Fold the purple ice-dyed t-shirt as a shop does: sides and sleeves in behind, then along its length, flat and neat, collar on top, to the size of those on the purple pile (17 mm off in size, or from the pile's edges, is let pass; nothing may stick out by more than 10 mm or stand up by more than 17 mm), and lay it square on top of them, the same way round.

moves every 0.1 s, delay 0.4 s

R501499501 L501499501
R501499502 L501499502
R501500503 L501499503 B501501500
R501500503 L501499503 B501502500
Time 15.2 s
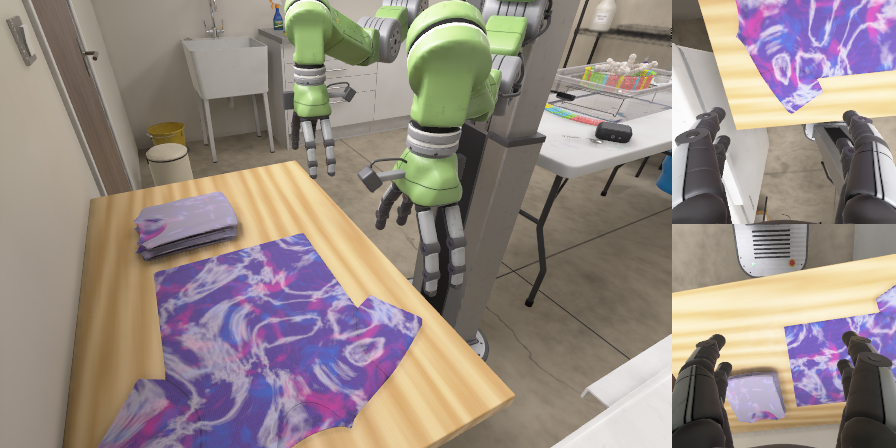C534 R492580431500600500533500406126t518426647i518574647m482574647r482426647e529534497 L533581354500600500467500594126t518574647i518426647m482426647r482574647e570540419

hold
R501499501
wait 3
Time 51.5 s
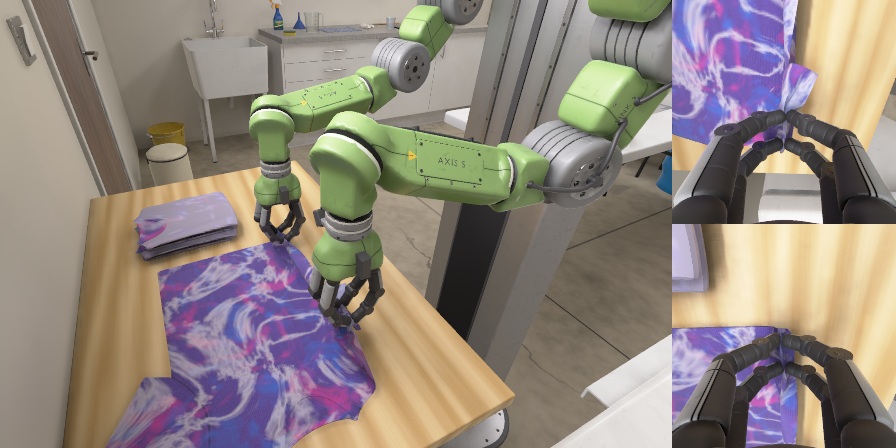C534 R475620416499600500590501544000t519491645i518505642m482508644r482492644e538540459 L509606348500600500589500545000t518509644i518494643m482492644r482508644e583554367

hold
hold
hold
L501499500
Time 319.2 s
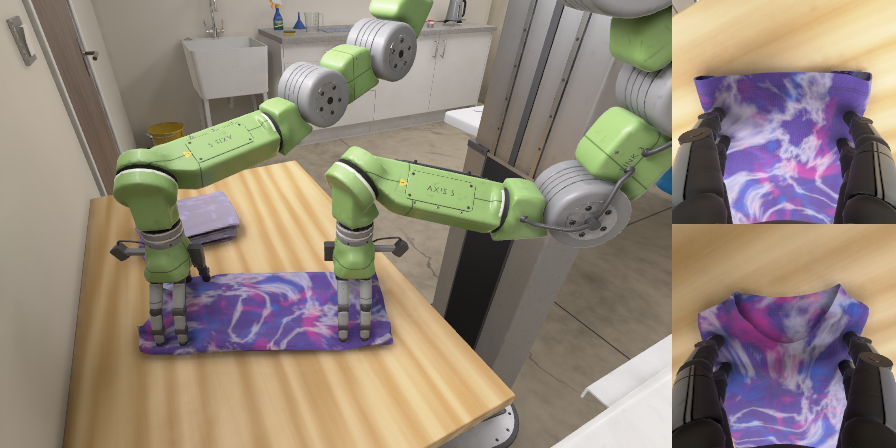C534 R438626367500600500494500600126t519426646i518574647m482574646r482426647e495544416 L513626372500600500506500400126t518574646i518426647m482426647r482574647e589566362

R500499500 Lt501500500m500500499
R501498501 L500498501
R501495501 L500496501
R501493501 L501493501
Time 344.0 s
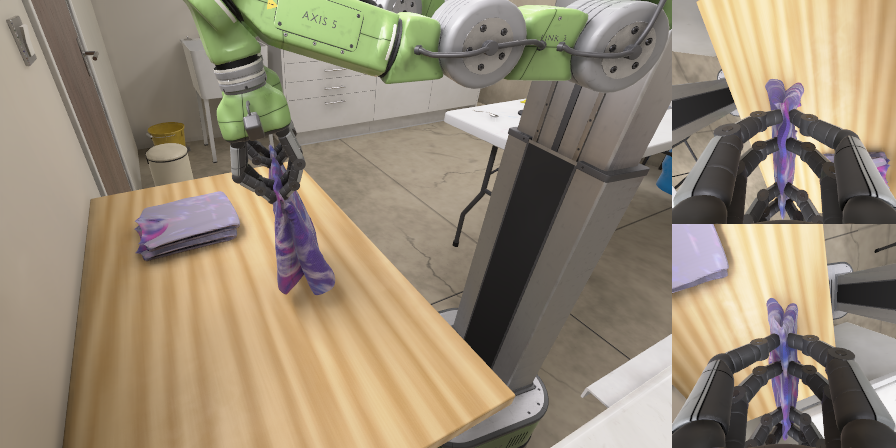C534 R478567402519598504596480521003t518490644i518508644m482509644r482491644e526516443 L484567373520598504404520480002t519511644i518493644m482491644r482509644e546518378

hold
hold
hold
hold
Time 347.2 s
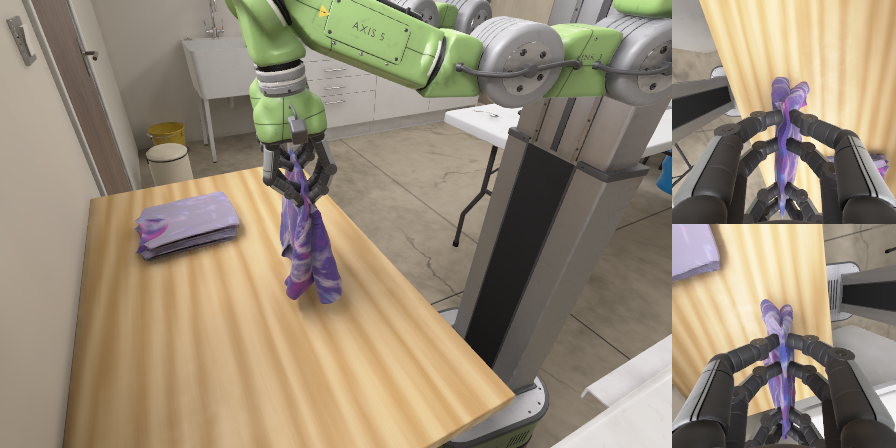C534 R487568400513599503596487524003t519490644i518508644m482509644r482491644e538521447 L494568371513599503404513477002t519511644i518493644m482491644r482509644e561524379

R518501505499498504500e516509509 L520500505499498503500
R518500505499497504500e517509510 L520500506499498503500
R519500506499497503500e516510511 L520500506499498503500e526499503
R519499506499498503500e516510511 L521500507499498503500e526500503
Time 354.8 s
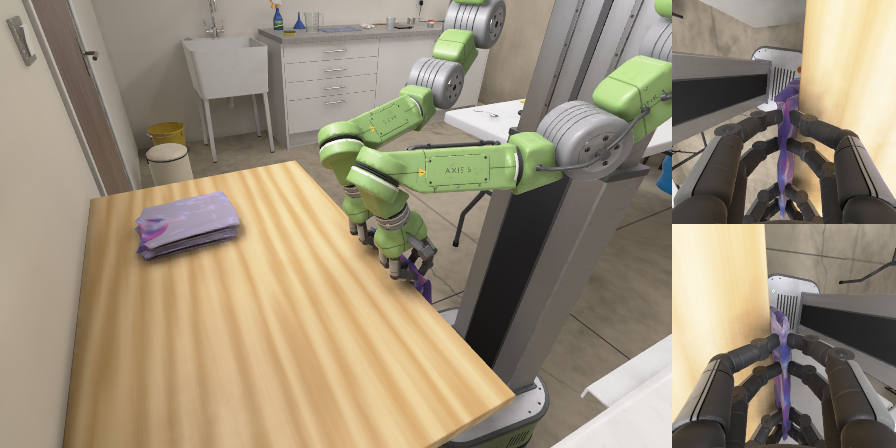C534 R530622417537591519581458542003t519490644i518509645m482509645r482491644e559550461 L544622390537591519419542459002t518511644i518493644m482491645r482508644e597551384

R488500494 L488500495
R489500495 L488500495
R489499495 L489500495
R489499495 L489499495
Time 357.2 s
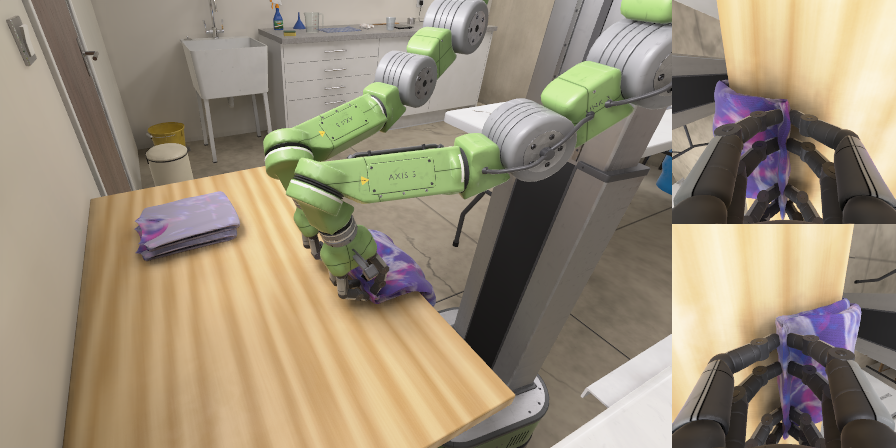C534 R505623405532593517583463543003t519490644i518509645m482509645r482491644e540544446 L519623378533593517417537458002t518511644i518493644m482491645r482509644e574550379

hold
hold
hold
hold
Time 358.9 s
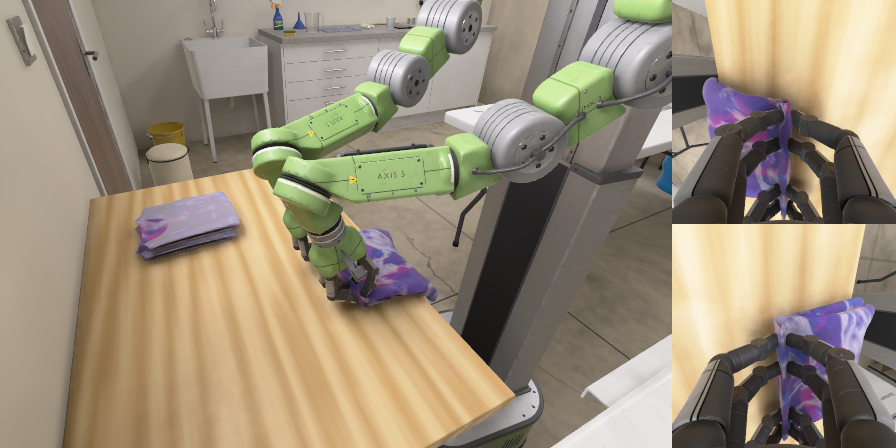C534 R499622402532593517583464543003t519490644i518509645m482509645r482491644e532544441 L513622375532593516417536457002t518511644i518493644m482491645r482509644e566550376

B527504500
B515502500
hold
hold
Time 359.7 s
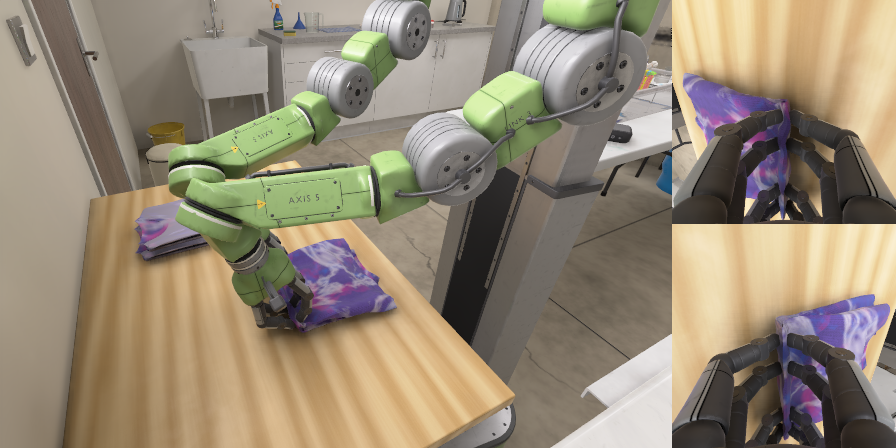C534 R473623388533593517583463542003t519490644i518509645m482509645r482491644e508544429 L487623362533593516417536457002t518511644i518493644m482491645r482509644e543550363

hold
hold
hold
hold
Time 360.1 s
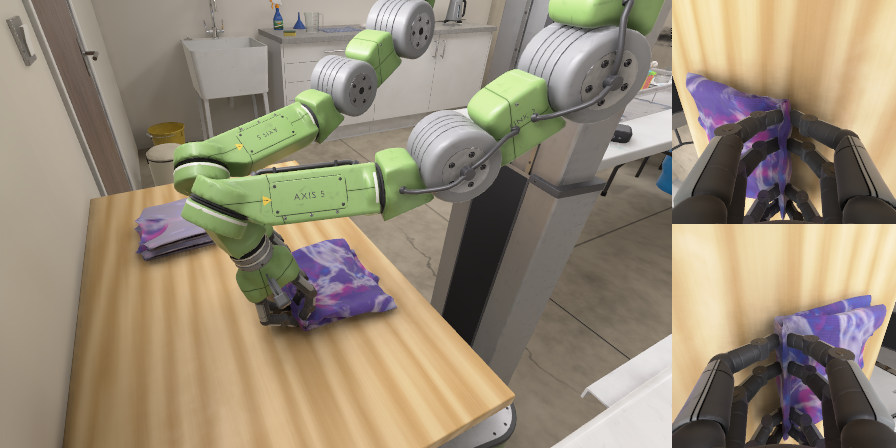C534 R474622389532593517583464543003t519490644i518509645m482509645r482491644e508544429 L488622362532593516417536457002t518511644i518493644m482491645r482509644e542550363

hold
hold
hold
Rt500522488i500468479 Lt500478488r500468480
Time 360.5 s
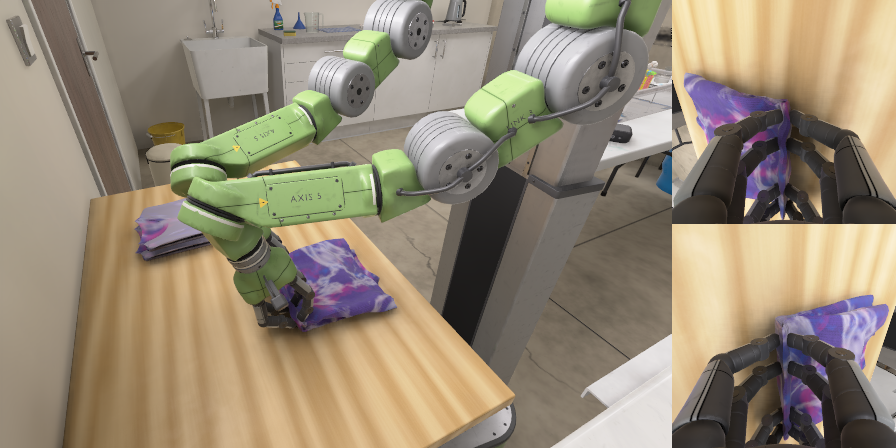C534 R473623388532593517583463543003t519490644i518509645m482509645r482491644e508544429 L487623362532593516417536457002t518511644i518493644m482491645r482509644e542550363

R500499501500500501500t500516492i500476486m500476486r500523487 L500499500500500501500t500484492i500522487m500524486r500476487
R500499500499500502500t500502499i500495497m500495497r500505498 L500499500499500502500t500498499i500504498m500505497r500495498
R499499500499500502500t499494502i500507501m500506501r500493502 L499499500499500502500t500505502i500492502m500493501r500507502
R499499500499500502500t499487503i500514502m500514502r500485503 L498499500499500502500t500512502i500484503m500485502r500515503
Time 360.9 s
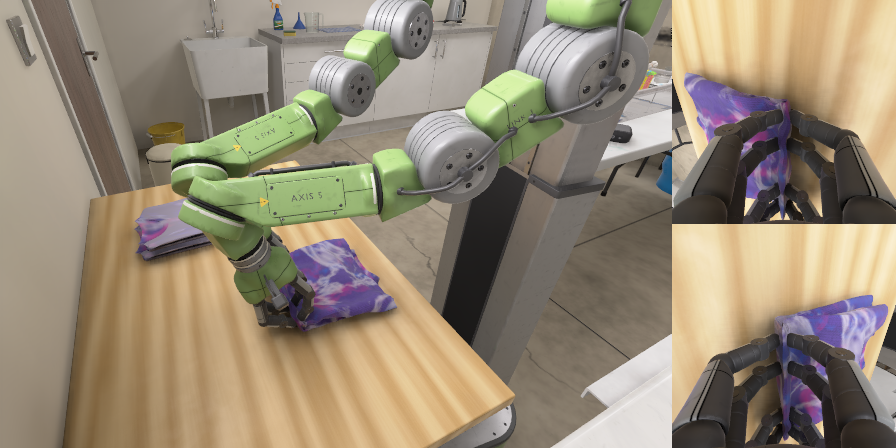C534 R473623389532593517583463543003t519490644i518509645m482509645r482491644e508544429 L487623362532593516417536457002t518511644i518493644m482491645r482509644e542550363

R498499499499500502500t499491502i500511502m500510502r500489502 L498499499499500502500t501508502i500488503m500489502r500511503
R498500499499500502500t500490501i500512501m500511501r500488501 L498499499499500502500t500509501i500488501m500489501r500511501
R497499499499500502500t500498500i500504500m500503500r500497500 L498499499499500502500t500502500i500497500m500497500r500503500
R498498499499500502500t500494500i500506500m500507500r500493500 L498498499499500502500t500506500i500493500m500494500r500507500
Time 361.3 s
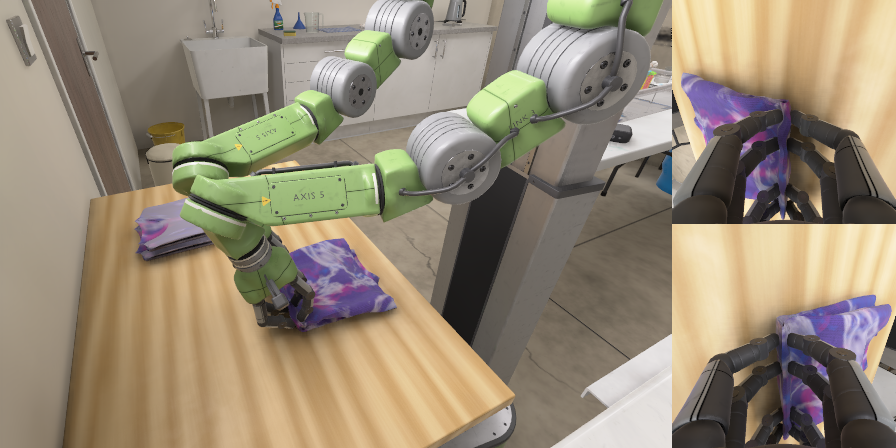C534 R473622388531594516584465543006t519488645i518510645m482511645r482490645e508545430 L487623362531594515416534457005t518512645i518491644m482490645r482509644e543550364

R498497499498500502500t500498500i500502500m500503500r500497500 L498497499498500503500t500502500i500498500m500498500r500502500
R499495500498500503500t500493500i500507500m500508500r500493500 L498495499t500507500i500493500m500493500r500507500
R499493500t500498500i500503500m500502500r500498500 L499494500499500502500t500502500i500498500m500498500r500502500
R500491500499500502500t500495500i500506500m500506500r500495500 L500490500499500502500t500506500i500494500m500494500r500507500
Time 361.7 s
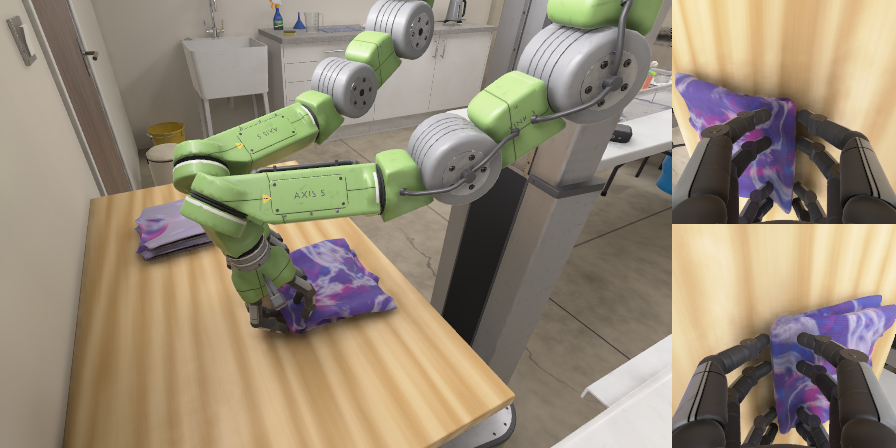C534 R472623388528595515584468543031t518476647i518523646m482523646r482477647e509545430 L485622361528595514416531457030t518523647i518477647m482477646r482522647e543550364

R500488500499500502500 L501488501499500503500
R502486502499500503500m500503500 L503486501498500503500m500496500
R505484502498500504500r500498500 L504485502498500504500
R508484504498500505500 L507484504498500504500
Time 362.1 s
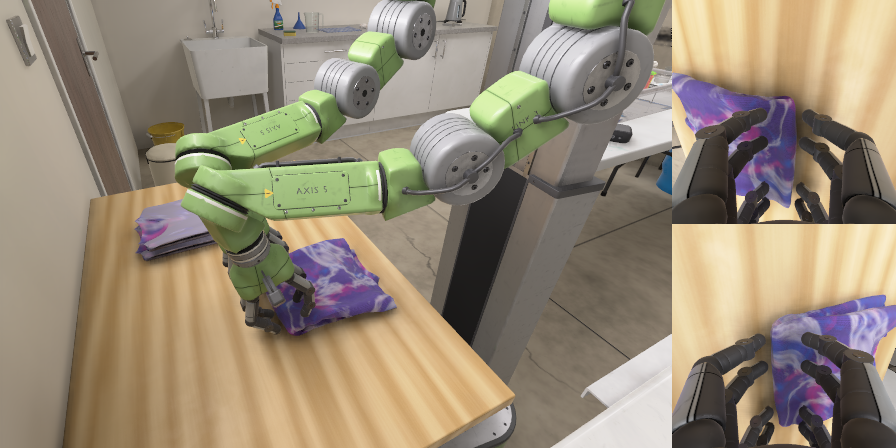C534 R471621387525596513585472544041t518471647i518528646m482529647r482472647e510545431 L484621360525596512415528456040t518528647i518472647m482472647r482527647e544550364

R509485505498500504500 L509484505498500504500r500499500
R507489504499500503500 L507489505
R505493502t500501500i500499500m500499500r500501500 L505494503499500502500t500499500m500501500
R504496502499500501500 L504496502
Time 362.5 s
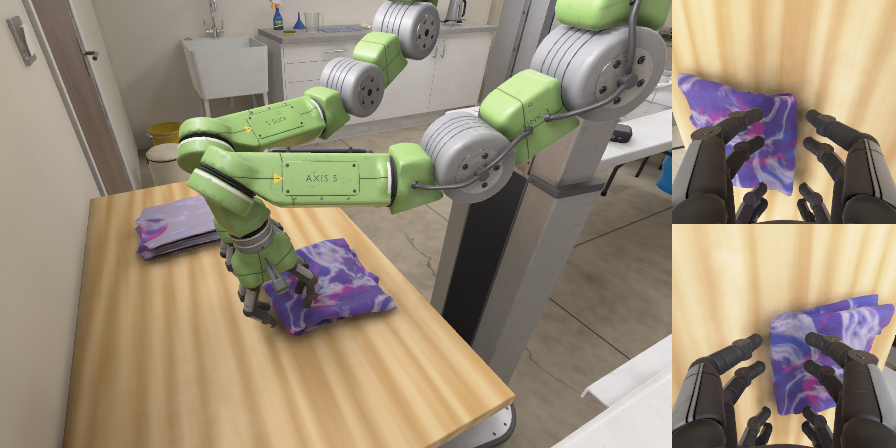C534 R471616387521597511587477544047t518469647i518532646m482532647r482469647e513546434 L485616360521597510413523455047t518532647i518469647m482469647r482532647e549550365

R505497503499500501500 L505496502499500501500i500501500r500499500
R507496504i500499500r500501500 L506496503499500501500t500499500m500501500
R508495504499500502500t500501500i500498500m500499500r500502500 L509496504499500502500
R509495505t500504499i500495499m500495499r500506499 L510495505t500495499i500506499m500506499r500494499
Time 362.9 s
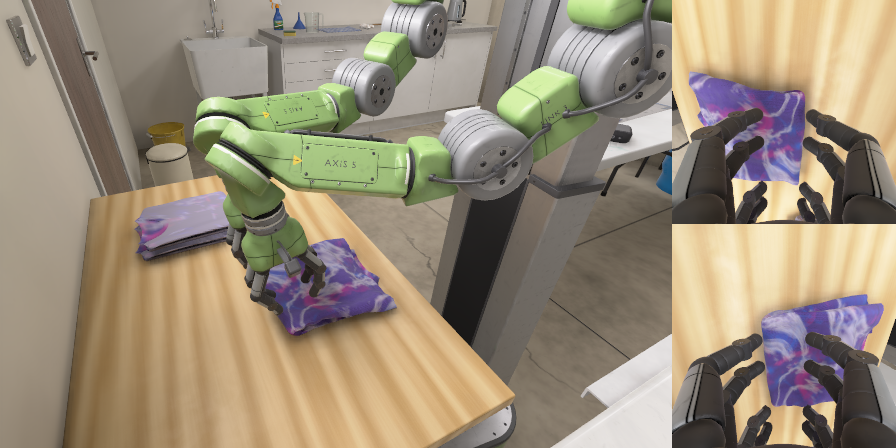C534 R473611389516598509588482545047t518469647i518532646m482532647r482468647e518547437 L487611362516598508413518455047t518532647i518469647m482468647r482531647e554550366

R510496505499500502500t500502500i500498500m500498500r500502500 L510495506499500502500t500498500i500502500m500502500r500498500
R511497505499500502500t500504499i500495499m500494499r500506499 L511496506499500502500t500496499i500506499m500505499r500494499
R512497506499499502500t500499500i500501500m500501500r500500501 L512497506499500502500t500500501i500501500m500500501r500499500
R513497507499500502500t501500500i500500501m500500501r500499500 L513498506499500502500i500499500r500501500
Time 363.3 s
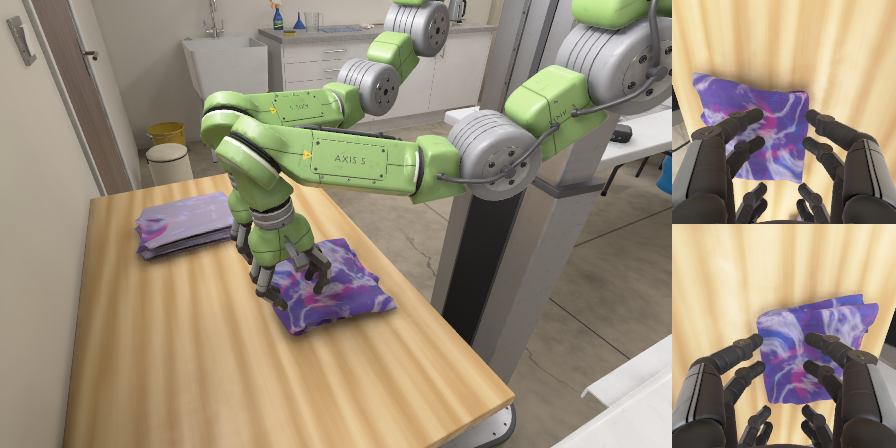C534 R475609390514599507588484545045t518469647i518531646m482531647r482469647e521547440 L489610363514599506412515455046t518531647i518469647m482469647r482531647e558550367

R515498508499500502500t500499500m500500501r500500501 L514498507499500502500t500500501i500501500m500500501r500500501
R516498508499500502500t500504499i500494499m500494499r500506498 L516498508499500502500i500499500r500501500
R517498508499500502500t500501501i500498500m500498500r500501500 L517499509499500502500t500498499
R518499509499500502500t500503500i500495499m500495499r500505499 L517500509499500502500i500500501r500499500
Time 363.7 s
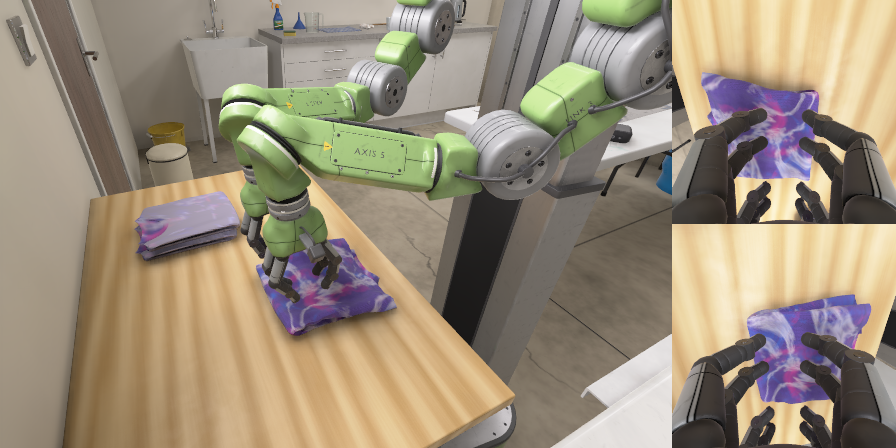C534 R480608392511599506588487545038t518473646i518527646m482527646r482474646e526549444 L494608365511599505412512455037t518527646i518474646m482473646r482526646e564550368

R518500509499500502500t500506499i500490498m500490498r500509498 L518500509499500502500i500502500m500502499r500498500
R518501509499500502500t500501500i500501500m500501500r500499500 L519500509499500502500i500502500
R519501509499500502500i500502501m500502501r500498501 L519501509499500502500t500499500i500502500m500502500r500498500
R520502510499500502500t500498501r500495501 L519502509499500502500t500497500i500505499m500506499r500495499
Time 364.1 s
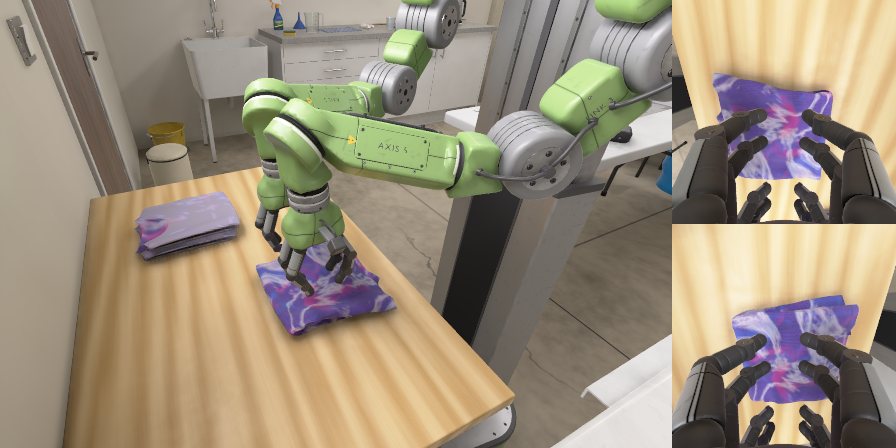C534 R486607395508600504589491546034t518474646i518525646m482524646r482476646e532550450 L500607368508600503411509454038t518527647i518473646m482473647r482527647e572551368

R520502510499500502500i500501501r500498501 L519502510499500502500t500499500i500502500m500501500r500499500
R519502510 L519502510499500502500t500497500i500505499m500504499r500495499
R518502509500500502500m500499500 L519502509t500500501i500500501m500500501r500500501
R518503509t500501500 L518503509500500501500i500499500m500499500
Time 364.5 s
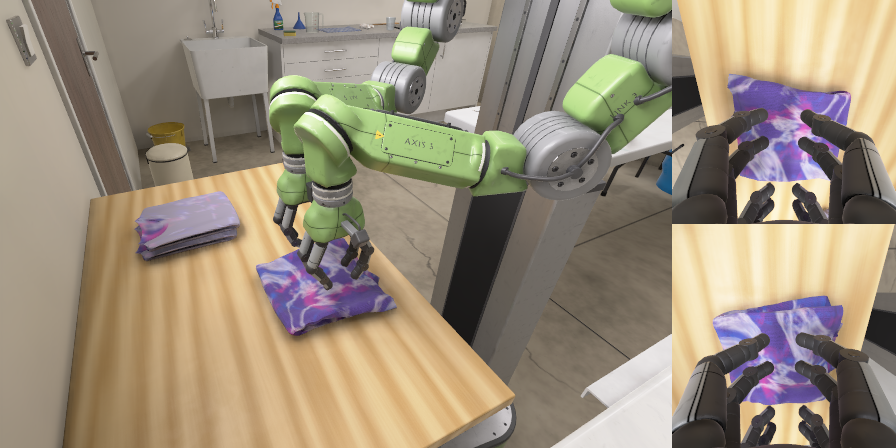C534 R493608399505600502589495546030t518476646i518523646m482522646r482478646e538551457 L507608372505600502411505454035t518526646i518474647m482475646r482525647e581551368

R516503508499500501500t500501500i500499500 L516503508500500502500t500499500i500500501m500500501r500500501
R514503507499500501500t500504499i500494498m500494498r500506498 L515503507t500499500i500499500m500499500r500501500
R513502506499500501500t500501500i500499500m500499500r500501500 L513503507499500501500
R508501504m500501500 L507501504
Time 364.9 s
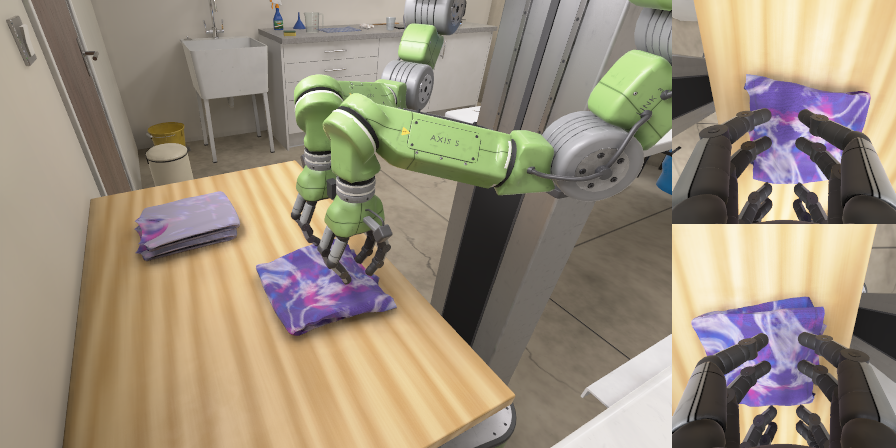C534 R500608403502600501589498546032t518476646i518524647m482524647r482476647e544552464 L515609376502600500411502454029t518523646i518478646m482478646r482522646e589550366

R503501502 L503500502t500501500
hold
Ri500501500 L500500500
hold
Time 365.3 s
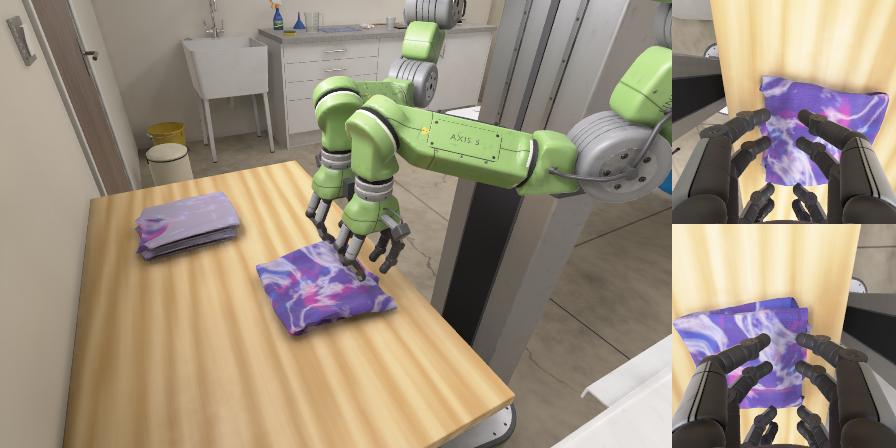C534 R506610406500600500589500546026t518478646i518521646m482520646r482479646e548552470 L521610379500600499411500454029t518522647i518477647m482477647r482523647e596549364

R500499500
L500500500
L499500500
hold
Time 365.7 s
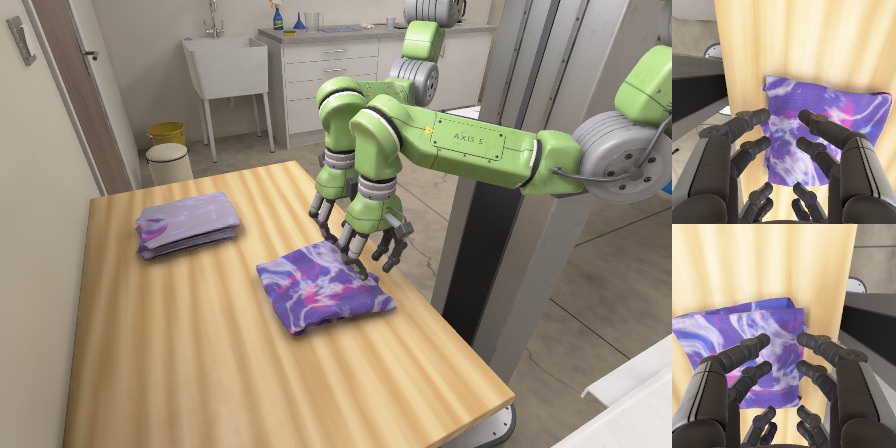C534 R507610406500600500589500546029t518478646i518522647m482523646r482477647e548552471 L521610379500600499411499454031t518523647i518477647m482477646r482523647e596549363

L500500500
hold
hold
R501501501500500501500 L501500499
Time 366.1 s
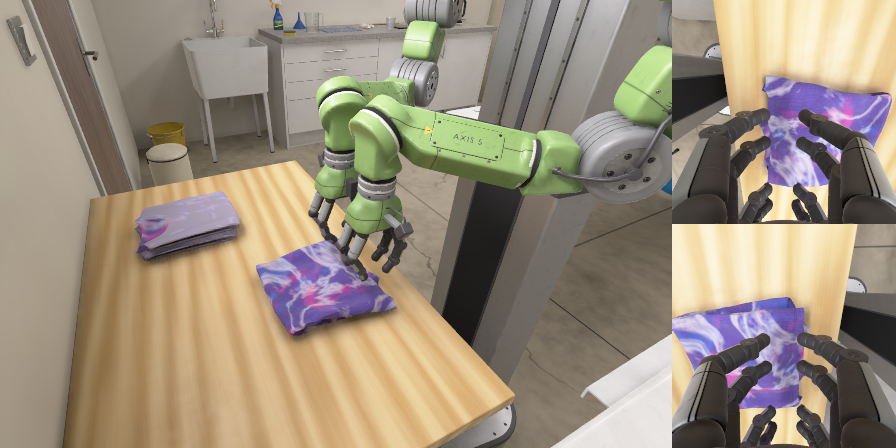C534 R507610406500600500589500546029t518478646i518523647m482523646r482477647e548552471 L521610379500600499411500454031t518523647i518477647m482477646r482523647e596549364

R501501502i500499500r500501500 L502501498500500501500t500499500i500501500m500501500r500499500
R501501503499500502500r500501500 L503502497499500502500
R501502503499500502500 L503502497499500502500
R502503503499500502500m500499500 L504502497499500502500
R501503503498500502500m500500501 L503502497499500503500t500499500i500501500m500501500r500499500
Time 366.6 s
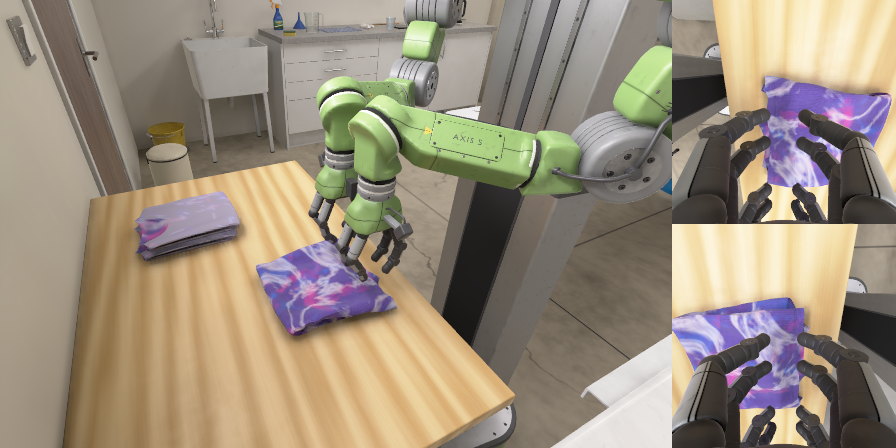C534 R507610406499600500589500546029t518478646i518523647m482523646r482477647e548552471 L521610379500600499411499454031t518523647i518477647m482477646r482523647e596549364

R501503504498500503500t500501500m500499500 L504503497499500503500
R501503504499500503500t500499500 L503504497499500503500
R501505503499500503500t500504499i500494498m500494498r500506498 L503505497498500502500
R501505503498500503500t500501500i500499500m500499500r500501500e502500504 L503505497498500503500t500499500i500501500r500499500e508505497
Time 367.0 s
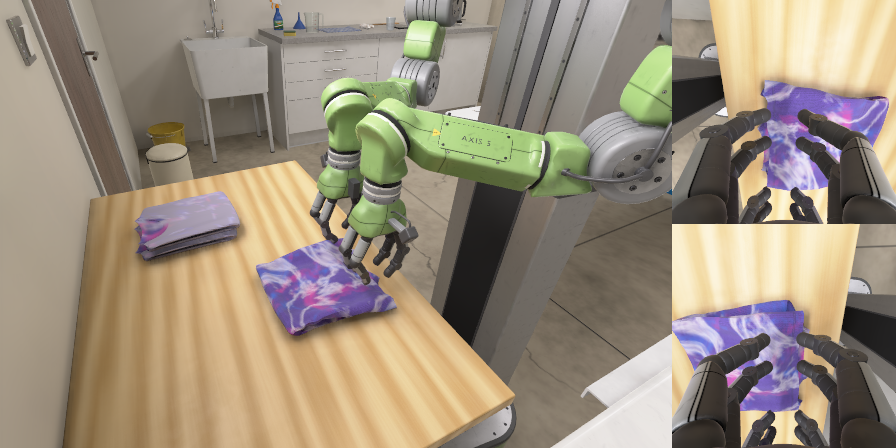C534 R507611407497600499589503546028t518478646i518522647m482523646r482478647e549552473 L522611378497600498411496454029t518522647i518478647m482478646r482523647e599549363

R501505503498500503500t500503499i500495499m500495499r500505499e504498509 L503505497499500503500m500501500
R501506503498500503500t500500501i500502501m500501501r500498501 L503506497499500503500m500501500
R501506502498500503500 L503506498498500503500
R501507503499500503500t500498501i500501501m500501501r500499501 L503507498498501503500t500499500
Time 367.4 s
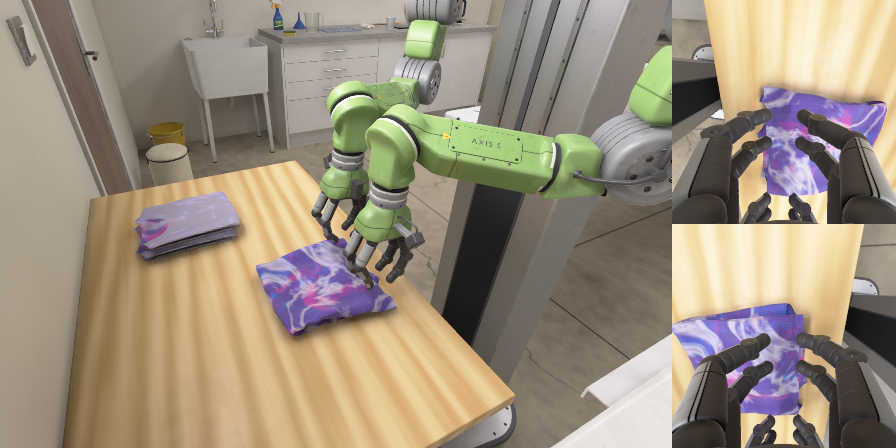C534 R508613408493600497589508545025t518479646i518520646m482520646r482480646e551553477 L523613376493600496411492454027t518522647i518478647m482478646r482522647e602549362

R501507502499500503500t500500501i500501500m500501500r500499500 L503508498498500503500i500501500m500501500r500499500
R501508502498500503500t500501500i500499500 L502508498499500503500m500500501
R500508502498500503500 L502508498499500503500m500501500
R500508502499500503500m500499500r500501500 L501508498499500503500t500499500
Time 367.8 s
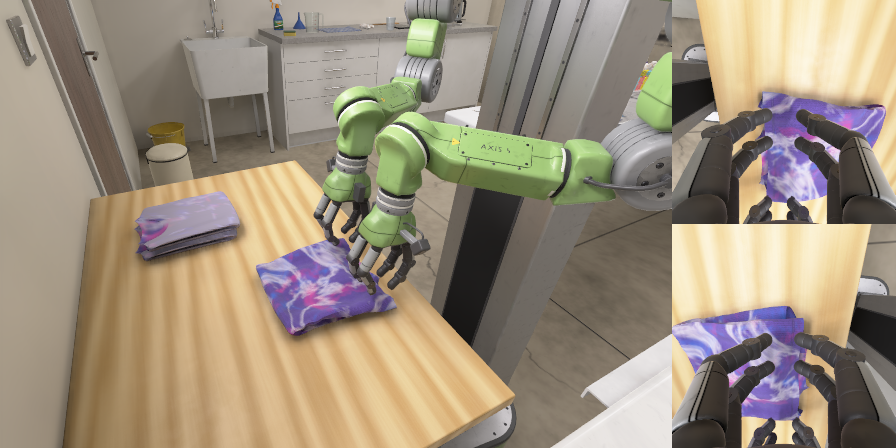C534 R508615409489599494588513545024t518480647i518520646m482520646r482480646e553552480 L524615375489599493412487455026t518521647i518479647m482479646r482521647e606550361

R501508501499500503500 L501508500499500502500i500501500r500499500
R501508501498500503500 L501507500499500502500
R500507501 L501507500499500502500
R500507500499500502500t500501500 L501507500499500502500m500501500
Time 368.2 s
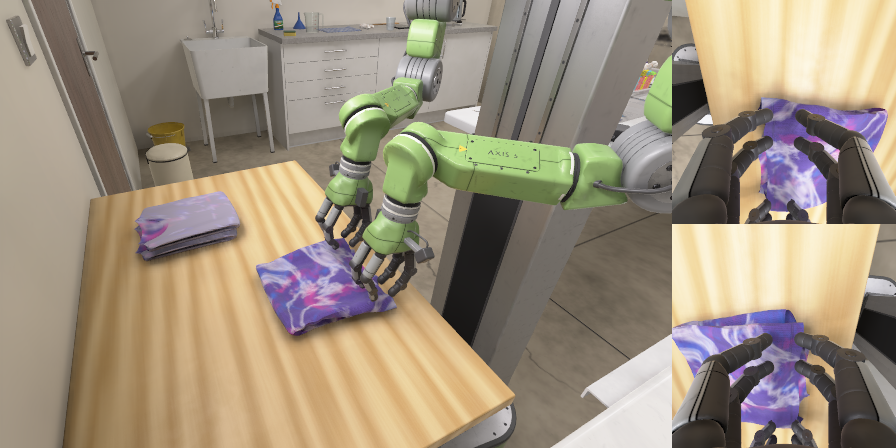C534 R508618410484598492588517545023t518480647i518520647m482520646r482480646e554553483 L525619374485598492412483455024t518520647i518480646m482480647r482520647e608550359

R500506500499500502500 L500507500499500502500
R500505500499500502500 L500505500499500502500
R500503501 L500503500
hold
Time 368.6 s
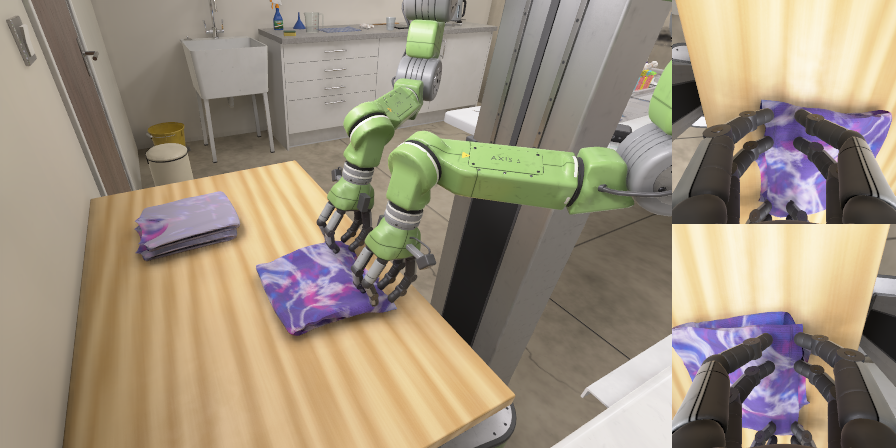C534 R508622411481598490587521545023t518480647i518519647m482519646r482481646e554553485 L526622374482598490413480455022t518519647i518481646m482480646r482519647e609550358

hold
R500500500t500502500i500498500m500498500r500502500 Lt500498500i500502500m500502500r500498500
Rt500506498i500492498m500492498r500508498 Lt500494498i500508497m500508497r500491497
Rt500512495i500483494m500484494r500516494 Lt500487495i500517493m500517493r500482493
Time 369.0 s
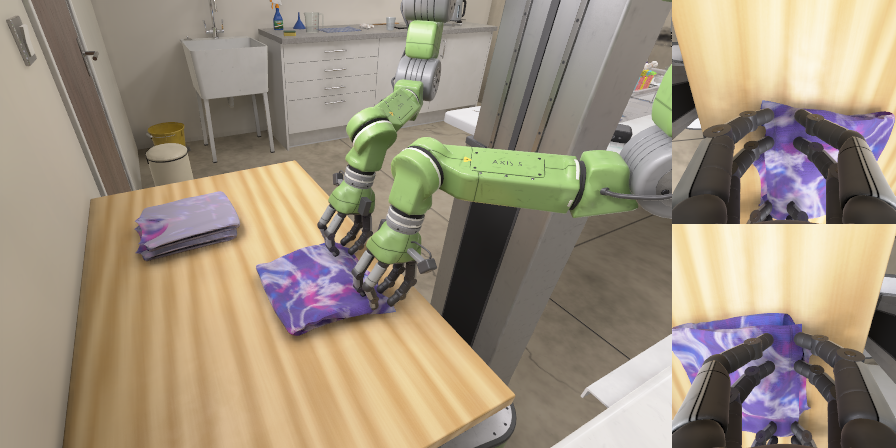C534 R508623411479597489586524544022t518481647i518519647m482519646r482481646e554553486 L525624374480597489413477456022t518519647i518481646m482481646r482519647e610550356

Rt500515493i500479491m500479491r500520491 Lt500484494i500522491m500522491r500478491
Rt500512495i500483493m500483493r500517493 Lt500487494i500518492m500518492r500482492
Rt500508498i500490496m500489496r500511496 Lt500492497i500512496m500514495
Rt500509497i500488495m500487495r500513495 Li500509497r500487495
R500501500t500514494i500481490m500480490r500520490 L500500500m500512495
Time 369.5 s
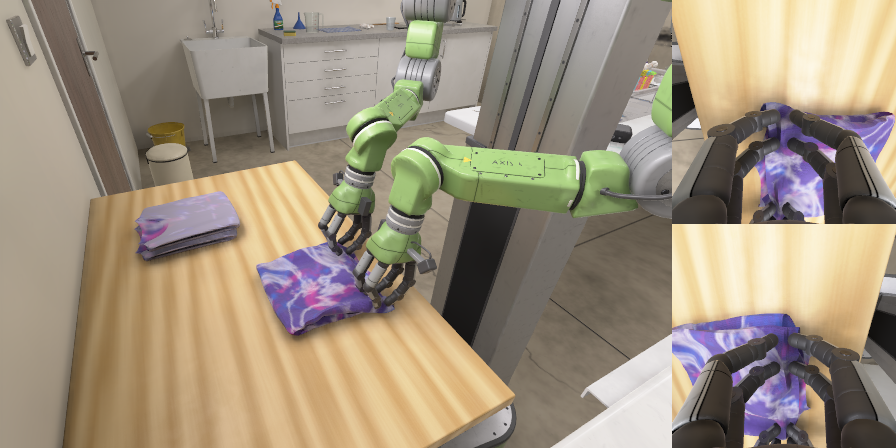C534 R508623411479597489587524544004t518489644i518509643m482509643r482491643e554553486 L525624374480597489413477456003t518510644i518491642m482491643r482508643e610550357

Rt500517491i500476486m500476486r500524486 Lt500489496i500513494m500516493r500484493
Rt500521488i500472482m500471482r500529482 Lt500482491i500522487m500524486r500476486
Rt500520489 Lt500505502i500494504m500495503r500504502
Lt500496499i500506499m500508498r500491497
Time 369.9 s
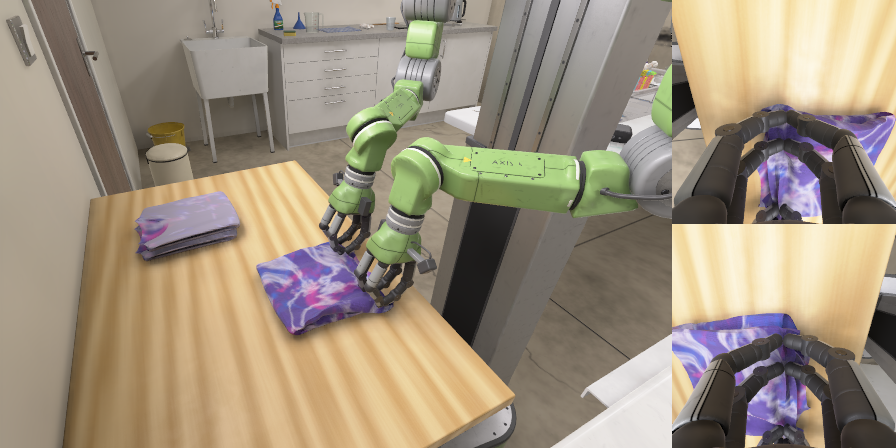C534 R508623410479597489587524544000t519492644i518507643m482507643r482492643e554553486 L525624374480597489413477456000t518508643i518496642m482494643r482506643e610550357

Rt500521488i500470482r500529482 Lt500488494i500517492m500518491r500481490
Ri500470481m500470481r500530481 Lt500477487i500529480m500531479r500468479
Lt500502502i500496504m500497503r500503503
Ri500469480 Lt500500502i500498504m500500503r500500503
hold
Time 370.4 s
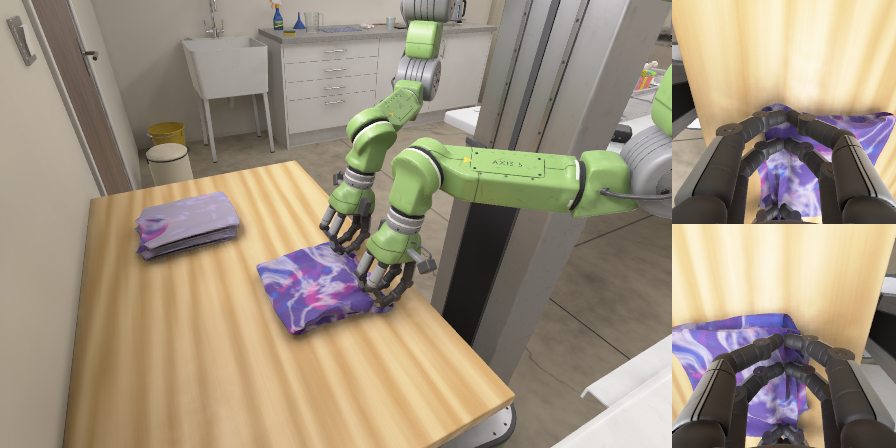C534 R508624410479597489587524544000t519493644i518507643m482507643r482493643e554553486 L525624374480597489413477456000t518508645i518496643m482494644r482506644e610550357

Lt500496500i500503501m500504500r500496500
Lt500494500i500505500m500507500r500494500
Li500506499m500507499r500493499
Lt500493499
R500499500 Lt500490495i500514493m500514493r500486493
R500498500 L500498500t500480489i500529483m500529483r500472483
R499495500 L499496500t500471481i500540471m500540470r500460471
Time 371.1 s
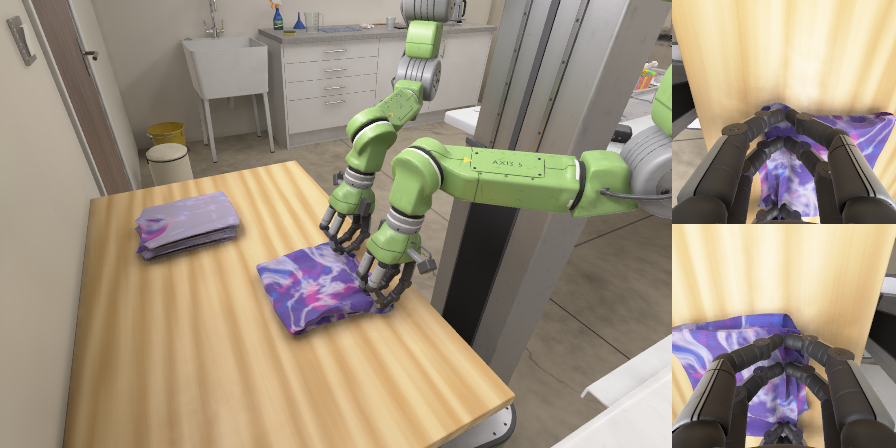C534 R508624410479597489587524544000t519493644i518507644m482507643r482493643e554553486 L525624374480597489413477456000t518507648i518495648m482495648r482506648e610550357

R499493500 L499493500t500470481i500542469m500542468r500459469
R498491499 L498491499t500471481
R498490499 L498490499
R497489498 L497489499i500541469
